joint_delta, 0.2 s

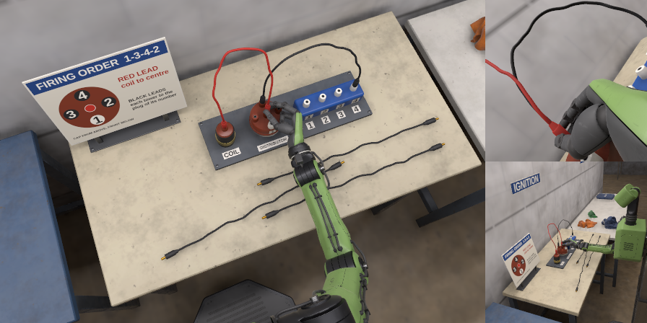R joints 7 25 79 5 109, 633 -329 132, 83 56 -6, 56 -82 10, 8, tips 17 36 123, 20 61 126, 3 58 125, -10 43 56. Torso joints 820. Base. Camera 174 -56 1242, 29 -12 -95, -39 -92 0

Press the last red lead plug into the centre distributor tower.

R502492474513495492t503536481i500475489m501476486r500500500 B500500500
